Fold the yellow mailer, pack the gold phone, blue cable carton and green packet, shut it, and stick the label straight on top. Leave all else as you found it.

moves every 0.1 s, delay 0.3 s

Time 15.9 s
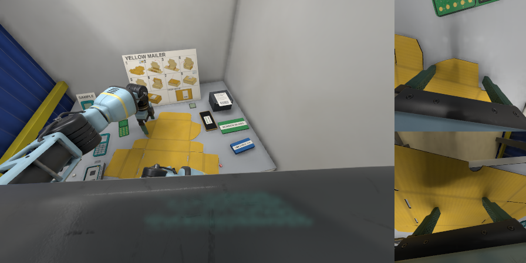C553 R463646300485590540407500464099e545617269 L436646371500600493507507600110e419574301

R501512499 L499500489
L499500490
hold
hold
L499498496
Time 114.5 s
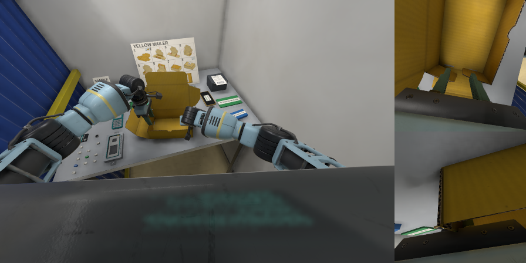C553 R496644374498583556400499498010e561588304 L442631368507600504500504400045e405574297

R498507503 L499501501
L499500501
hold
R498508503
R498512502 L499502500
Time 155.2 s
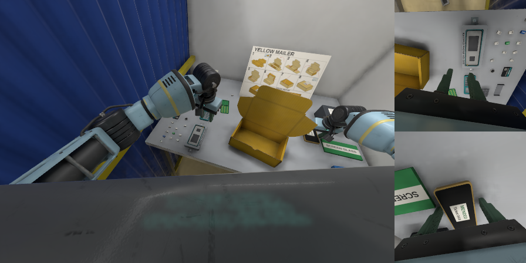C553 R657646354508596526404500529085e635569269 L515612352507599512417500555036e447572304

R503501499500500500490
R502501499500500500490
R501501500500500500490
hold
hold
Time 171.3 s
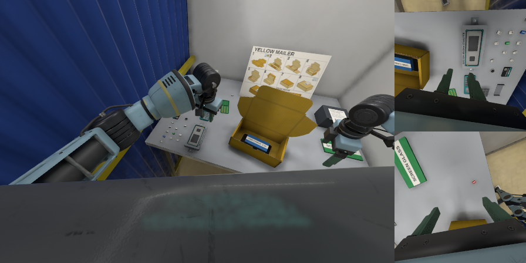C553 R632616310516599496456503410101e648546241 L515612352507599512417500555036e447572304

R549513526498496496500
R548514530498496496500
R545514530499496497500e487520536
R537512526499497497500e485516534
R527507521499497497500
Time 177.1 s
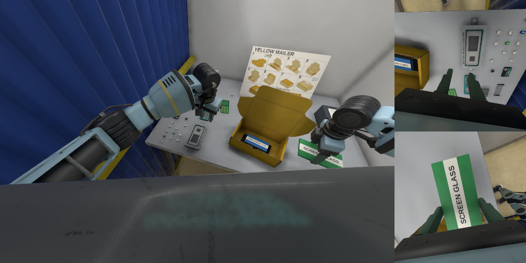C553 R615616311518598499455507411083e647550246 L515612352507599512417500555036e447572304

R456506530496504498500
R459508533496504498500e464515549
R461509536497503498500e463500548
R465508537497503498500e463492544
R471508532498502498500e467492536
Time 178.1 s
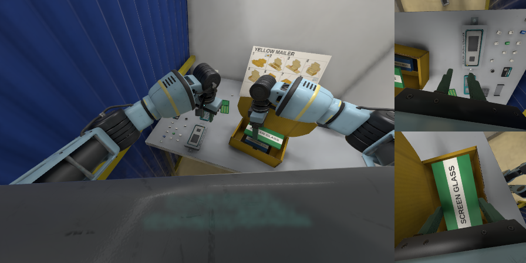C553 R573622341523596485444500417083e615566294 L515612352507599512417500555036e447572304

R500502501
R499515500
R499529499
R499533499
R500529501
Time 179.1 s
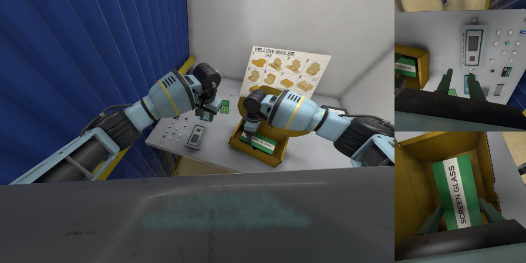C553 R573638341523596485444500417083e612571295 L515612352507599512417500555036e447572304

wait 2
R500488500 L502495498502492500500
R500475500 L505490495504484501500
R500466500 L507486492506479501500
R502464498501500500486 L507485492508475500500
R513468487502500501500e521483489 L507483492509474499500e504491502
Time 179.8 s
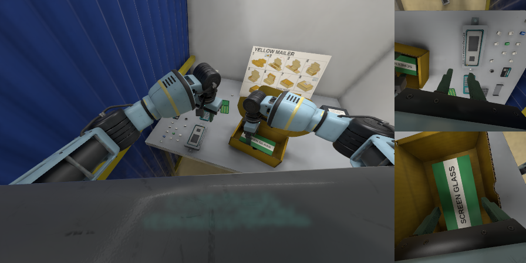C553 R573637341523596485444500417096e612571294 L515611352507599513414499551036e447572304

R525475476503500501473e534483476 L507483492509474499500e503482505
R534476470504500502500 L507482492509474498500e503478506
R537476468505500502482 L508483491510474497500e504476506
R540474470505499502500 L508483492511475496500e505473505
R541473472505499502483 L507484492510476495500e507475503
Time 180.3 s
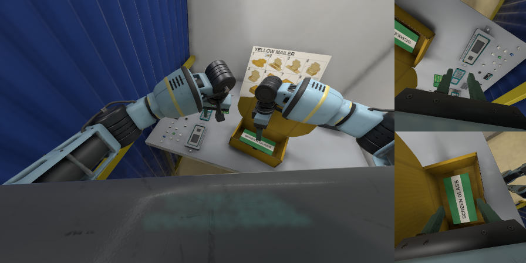C553 R578619336523597488444503417068e622563289 L519603348497596529400495507036e450567305

R543473475505500502500 L505486494509480495500e507479501
R544474478505500502500 L504490495507485496500e505484501
R546474480505500502500 L502495497e503491501
R544476483505499502500 L501499499501498499500e501498500
R537479488504499501500
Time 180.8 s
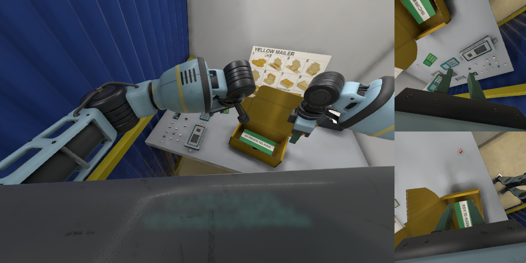C553 R600605320519598499445510417036e641553264 L522594343488589543407505463036e453555307

R528484491503500501500
R516493496
hold
hold
hold
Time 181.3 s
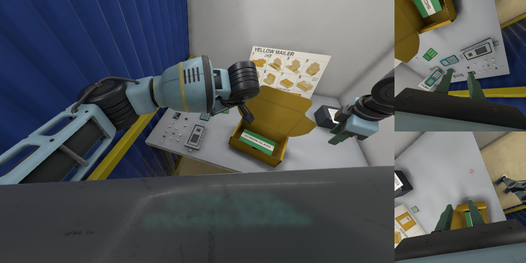C553 R621593312516598508445515418036e648544240 L523593343487588545410509457036e453552307

hold
hold
L500499500
R500500500
L500499500
hold
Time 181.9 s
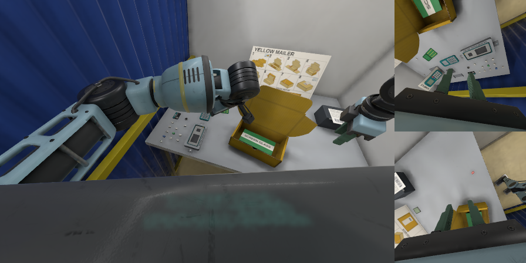C553 R623593312516598508445515418036e648544239 L523593343487588545410509457036e453552307

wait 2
L499500500
R499500501 B500500499
R499500502500499500500 L498500500500499500500 B500500498
R498500503 L497500500 B501500496
R497500504500499500500 L497500499500499500500 B501501495
R497500505500499500500 L496500500 B501501494
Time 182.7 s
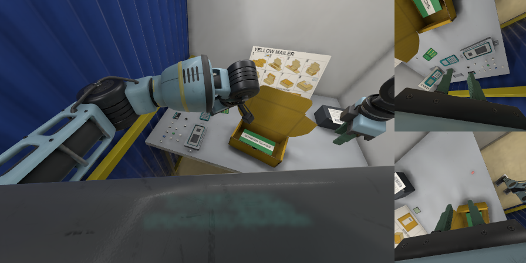C553 R622593312516598508445515418036e648544239 L522593343487588545410509457036e453552307

R496500505500499500500 L494500500500498500500 B501501493
R496500505500498500500 L493500500 B501501492
R495500506500498500500 L493500500499498500500 B502501490
R494500507500498500500 L492500499499498500500 B502501489
R494500509500497500500 L492500499500497500500 B502501488
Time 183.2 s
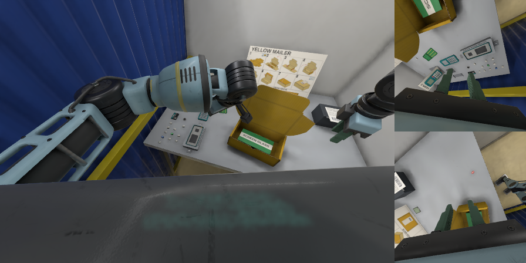C553 R621593314516598508447515417036e648544242 L520593343486588545411509455036e452552307

R493500509500497500500 L491501499 B502501488
R493500509501497500500 L490500499500497500500 B502501486
R492500509501497500500 L490500499500497500500 B502501485
R491500510500497500500 L489500499500497501500 B503502484
R491500511500497500500 L488500498500496501500 B503502484
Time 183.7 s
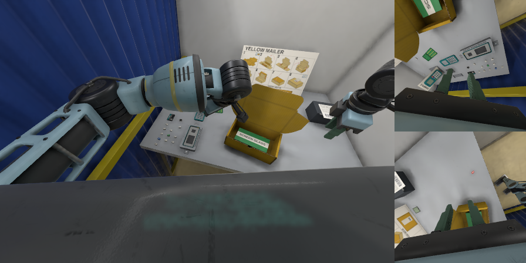C553 R618593318516598508451515414036e647546247 L516593342484588544413509452036e448553308

R489500511500496500500 L487500499500496500500 B503502483
R489500511500496500500 L487500498500496500500 B503501482
R489500511500496500500 L487500497500496500500 B503501480
R489500512500496500500 L487500497500496500500 B503502480
R488500513500496500500 L486501497500496500500 B504502479
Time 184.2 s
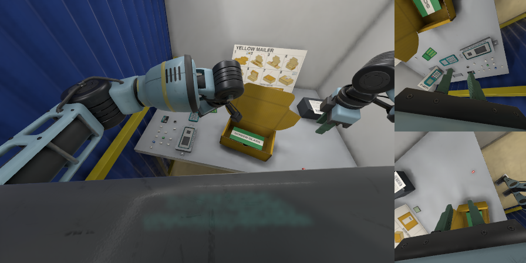C553 R613593324515598510456516411036e646548253 L510593341481588543416509446036e444553308

R486500513500496500500 L484501497499496500500 B504502479
R486500512500496500500 L484500497499496500500 B504502478
R486500512500495500500 L485500496500495500500 B503502478
R485500512500495500500 L485500495500495500500 B503502477
R484500512500495500500 L484500494500495500500e489506499 B504503476
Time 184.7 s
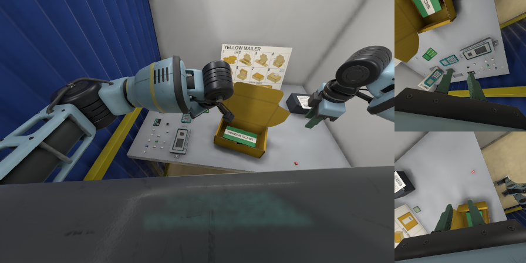C553 R606593330514598511463515408036e643550262 L502593340478588542421509440036e438554308

R484500513500495500500 L484500495500495500500 B504503476
R483500513500495500500 L483501496500495500500 B504502476
R484499512501495500500e490499516 L484500495500495500500 B504502476
R484500511500495500500e490499515 L485500493500495500500 B504502476
R483500511500495500500e489501516 L484500493500495500500 B504502476
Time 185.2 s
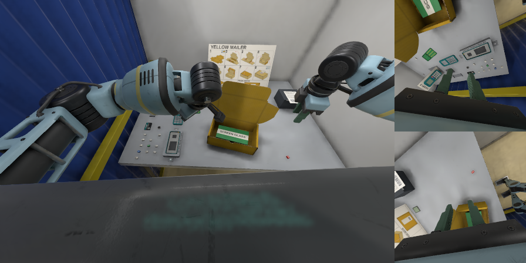C553 R598593337513598512472515405036e638552271 L493593337474588539427509433036e431555307

R482500512500495500500e489502515 L484500493500495500500e487495499 B504503475
R482501511500495500500e489502515 L484500493499495501500e487492499 B504503475
R482500510500496500500 L484499493500495500500e487492498 B504502475
R482500510500495500500 L484500492500495500500e486494497 B504502476
R483500510501495500500 L485500492500495500500e488494497 B504502476
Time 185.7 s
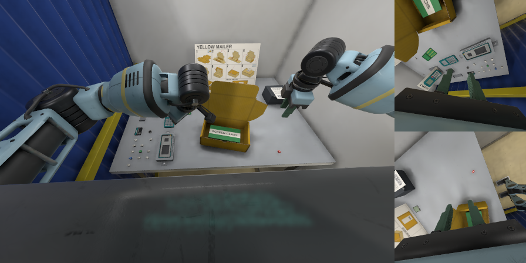C553 R588593344512598513481515403036e632552280 L484593334471588537433509426036e424555306

R482500510501495500500 L485500492499495500500e488494497 B504502476
R481500509500495500500 L485500492499495500500e488495497 B504503476
R482500508500495500500 L486500491500495500500e489495497 B504503476
R482500507500496500500 L486500491500495500500e489495497 B504502477
R483500507500496500500 L487500491500496500500e489495497 B504502478
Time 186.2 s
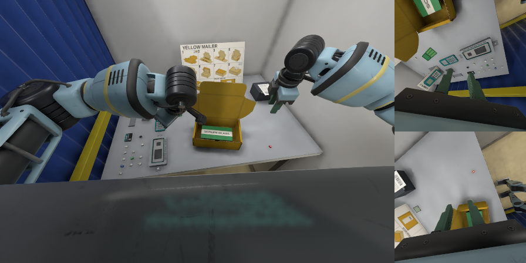C553 R578593350511598515490516402036e626553288 L475593330467588534441509420036e417552305

R484500507500495500500 L488500492500496500500e490496497 B504502478
R483500507500495500500 L488499491500496500500e491496497 B504502479
R483500506500496500500 L487500491500495500500e491495496 B503502479
R484500505500496500500 L488501492499496500500e491496496 B503502480
R485499505501496500500 L490500491499496500500e492496496 B503502481
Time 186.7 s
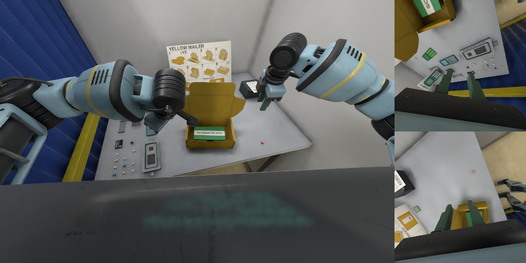C553 R569592353509598515499515401036e619553294 L468593325465588531448509415036e410549303

R485500505500497500500 L491500492500496500500e492497497 B503502482
R485500505500497500500 L490499493500496500500e492497497 B503502482
R486501504500496500500 L490500492500497500500e492497497 B503501483
R487499503500496500500 L491500492500497500500e493497496 B503501484
R489500503500497500500 L493500493500497500500e494498496 B503501485
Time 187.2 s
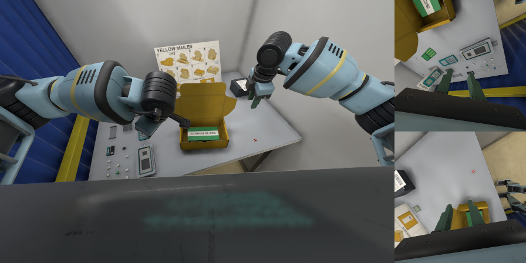C553 R560592357508598516506516401036e613553299 L462593320462588528455509411036e405547301

R489500503500498500500 L493500494500497500500e495498497 B502502486
R489501502500498500500 L493501494499497500500e495498498 B502502487
R490500502500497500500 L493500494500497500500e496498498 B502501488
R491499502 L495499495e496498497 B502501489
R493500502500498500500 L496500495500499500500e497498498 B501501490
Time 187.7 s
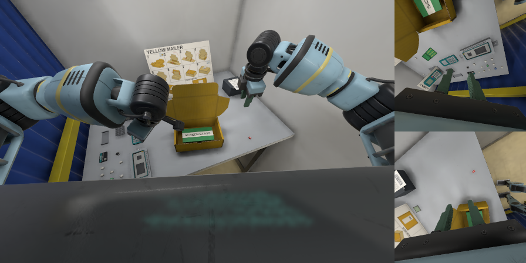C553 R553593359507598516512515402036e607553302 L457593317461588526460509409036e401546299

R493501501 L496500495500498500500e497499498 B501501491
R493501500500499500500 L496500496e498500499 B501500493
R495498501 L497499498500499500500e498498498 B501500494
R497501501500499500500 L498501498 B501501495
R497500501 L498500498500499500500 B501501496
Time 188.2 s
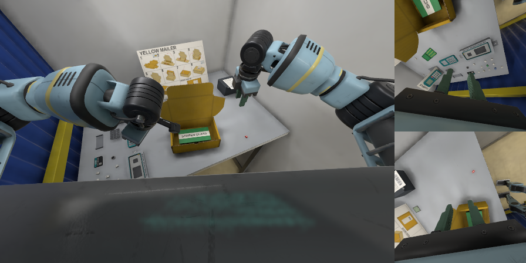C553 R548593359507598516516515402036e604553304 L454593313460588524464509407036e399545298

R497501500500499500500
R498500500 L499500499 B500500499
hold
hold
hold
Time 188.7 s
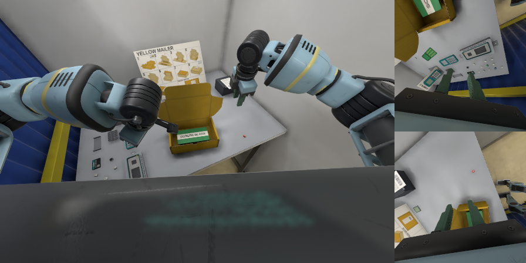C553 R546593360507598517518515403036e603553305 L453593313459588524465509407036e398545298

hold
R489499509496499503500 L501499516499496495500e496490498
R478497518492499506500 L503499532498491490500e494480496
R471496523490498507500 L502499542498489488500e496477496
R469496525490498508500 L503498544498488487500e499482497
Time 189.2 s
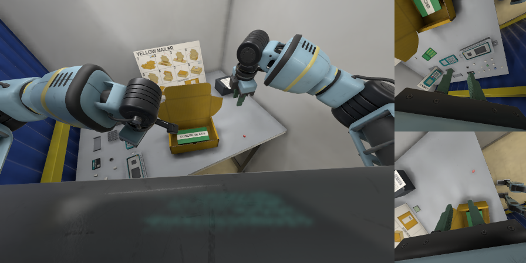C553 R546593361506599516518515403036e603553305 L453593313460589523466509406036e398545298

R472497523490498508500 L504497547497487486500e503494501
R477497519492498507500 L504497551496486485500e507503505
R485498512495499504500 L504498553495485485500
R494499505 L505497553494484486500
R499499501 L505498546494486488500
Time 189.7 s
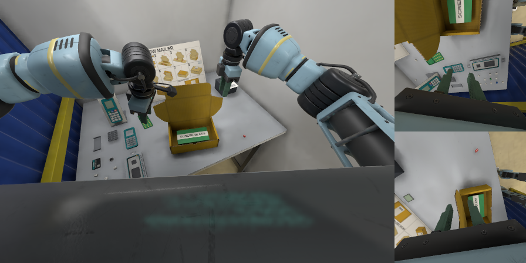C553 R531591373491600497521499402036e582550312 L455591337478597510491508401036e397536297

L504499536496489490500
L503499523498493494500
R500500500 L501501509
hold
L500500500
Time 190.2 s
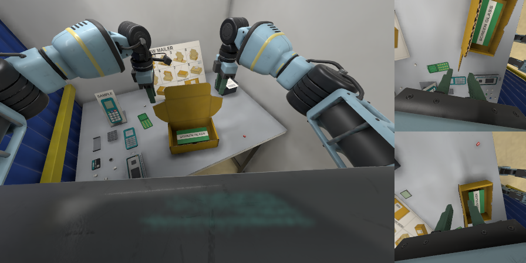C553 R528590374489599494521497402036e574549314 L457590361500600497517497401036e408540302

hold
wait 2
R500513500500502501500 L502513496
R501525499500503501497 L504525493500499500497
R501528499 L502529495
R500521500500501500500 L501522498
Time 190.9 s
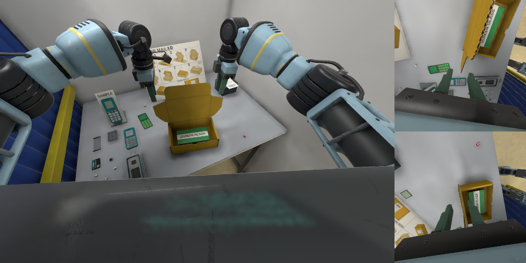C553 R528590375489599494521497402036e574549314 L458590362500600497518497402036e410540303

R500512500 L500513499
R500505499
hold
R500500500500500500467 L500500500500500500468
hold
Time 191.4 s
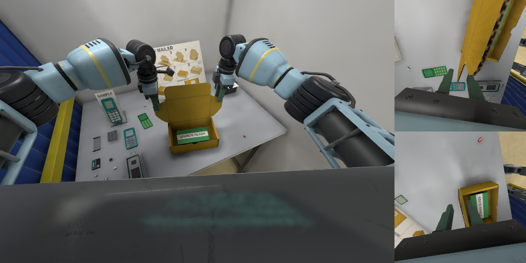C553 R528602374488599494518496402033e576555313 L459602360500600497519497402033e409546303

R500500500
hold
hold
hold
hold
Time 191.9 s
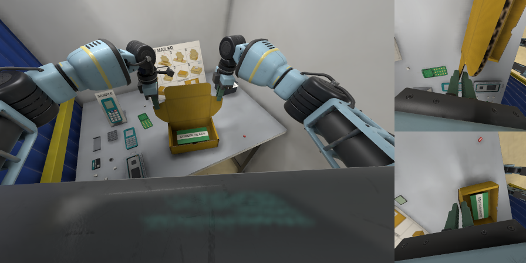C553 R528602374488599494518496402003e576555313 L459602360500600497519497402003e409546303

hold
R500501498500507500500 L501500498500493500500
R501501495500515500500 L502501496500485500500
R500502493500521499500 L503501494500480500500
R499502492500524499500 L503501493500476500500
R499502491500526499500e513503497 L504501493500474500500
R498502490500528499500 L505501493501472500500
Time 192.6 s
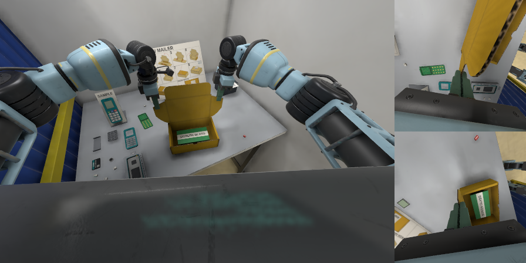C553 R528602373488599496507497400002e578556312 L459602359500600497529497404002e408546303

R497502490500528500500 L507501493501472500500
R496502490501528500500 L507501494501472500500
R495502490501528500500 L508501494502472500500
R494503490501528500500 L508501494502472500500
R493503490502528501500 L509502495503472500500
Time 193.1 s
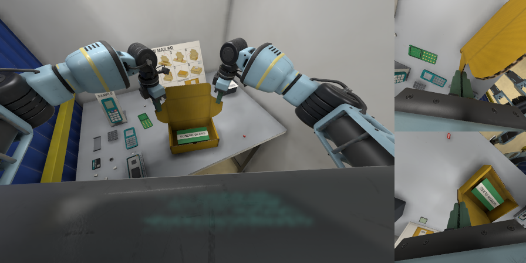C553 R528602369489599503459499409002e585559311 L461602355500600498570498429002e406546302

R492503490502528501500 L509502495503472500500e500497500
R492504490503526502500 L509502495504473499500
R492504490503525502500 L509502496504474499500
R492504491504523503500e501505498 L508502496505476499500
R492505492504521503500e501504498 L508503496505479499500
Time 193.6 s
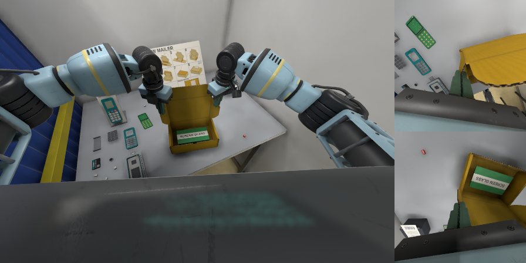C553 R525602364492599514418501443002e588562309 L466602351500600503597501474002e405545302

R494504493503518503500 L507502497504483499500
R495505493504514503500 L505503496505487499500
R498509489510508503500 L504506491511492500500
R500513484518503504500 L504511485518496503500
R502518481522500505500 L504515482522499504500
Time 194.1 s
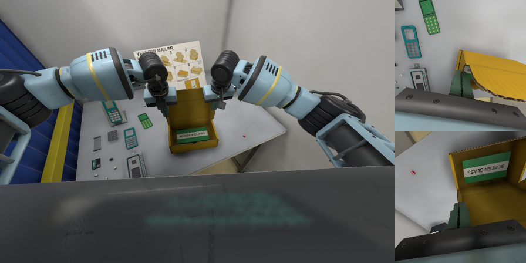C553 R522603360496597525402500482002e589565308 L470604349498599513599500516002e406545302

R503519481522498504500 L504516481523501505500
R503520483522498504500 L504517483522502505500
R502521485521499504500 L504518486521501504500
R501520487519499503500 L503517489519501504500
R501519489517498502500 L502516491517502505500e512515504
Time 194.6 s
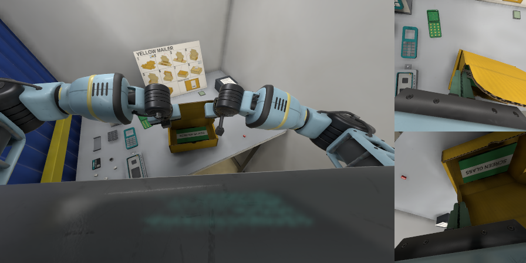C553 R522609352491582557401498488002e600574301 L472610341491588546597498523002e402548300

R501517492515498501500 L502515493515503505500e513513504
R501515493512498501500 L502512494512502504500
R500510495507498500500 L502507496507501502500
hold
L501500501
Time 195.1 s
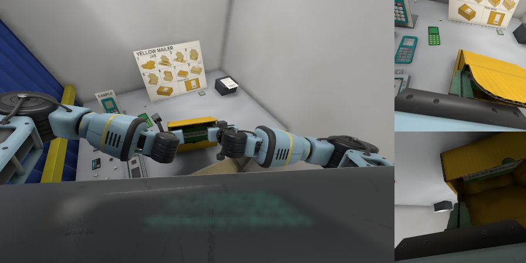C553 R524618346486555582401497485002e607586290 L473619335487565575598498519002e408557302

hold
R498503499499500500522
hold
hold
hold
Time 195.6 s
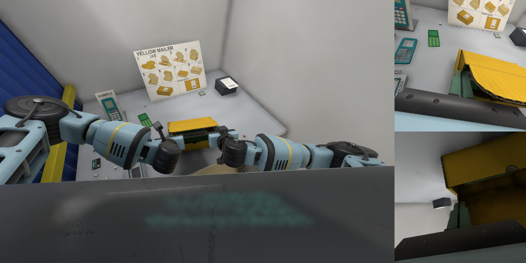C553 R524620345485549586401498484002e608588288 L473621334486560579598498519002e410560302

R501499499
R502494490e504496501
R504489481499499498514
R503488478495495491500
R502488480491492484520
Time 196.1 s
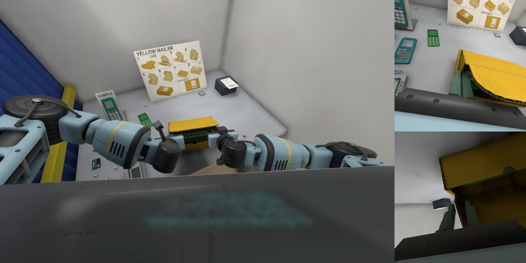C553 R524620344485550585401498484024e608589287 L473621334486561578598498519002e410560302

R502485482488489480500
R502480482487486478515
R502475484487484478500e494466521
R502472487487484479515e493463520
R501469491487482480500e492464518
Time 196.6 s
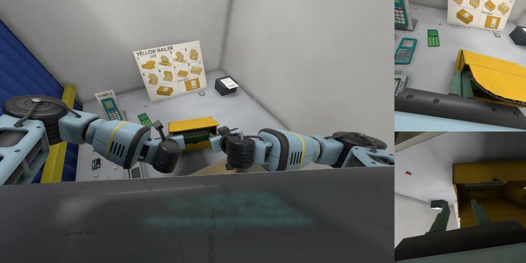C553 R525613333488565575407518469058e609582292 L473621334486561578598499519002e410560302

R499469494488480482515e492465516
R496469498488479483500
R493469503489479484516
R489472508490477485500
R485477512491476487500
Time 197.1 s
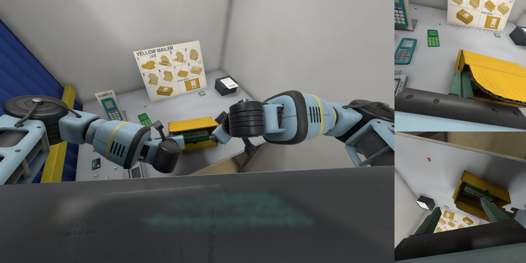C553 R525597327493583555434537435094e606563301 L473621334486560579598499519002e410560302

R478484518492476488500
R473492522493475489500
R467502526495475491500
R465509528497477493500
R469512525498482495500
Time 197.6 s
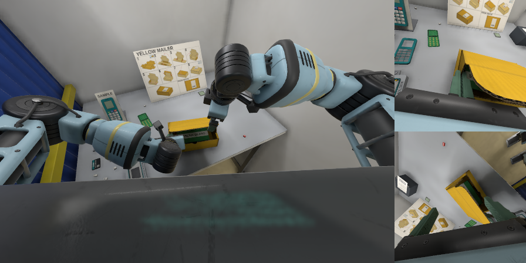C553 R516585334496593536480535408109e596549308 L473621334486560578598499519002e409560302

R476511519499488497500
R487507510500494499500
hold
hold
hold
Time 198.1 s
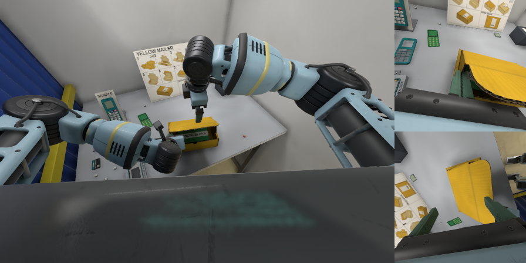C553 R501589346495596529516529406109e579548313 L473621334486560578598499518002e410560302

R501508500500499500500
R501515501
R501515500
R500510499 L500500500501500500522
R500506498
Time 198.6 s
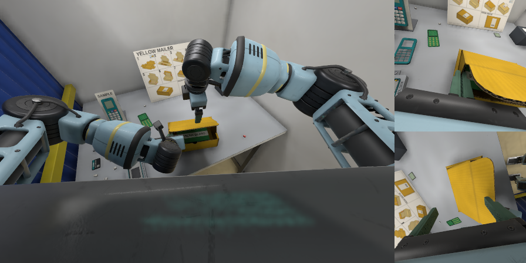C553 R501591346494595529517530406109e578549313 L473621334486560578598499518002e410560302

hold
L500500500
L500499498
L502493491e504490503
L501487483499500500511e505482505
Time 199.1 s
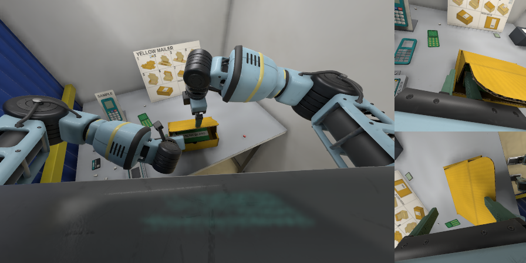C553 R501595346494595529517530406109e578552313 L473621334486560579598498519024e410560302

L489486476494500499500e489481498
L475490474488500498520e467482488
L465489485484500496500e452477478
L463488500481500496512e448472471
L469490519480500496500e459474473
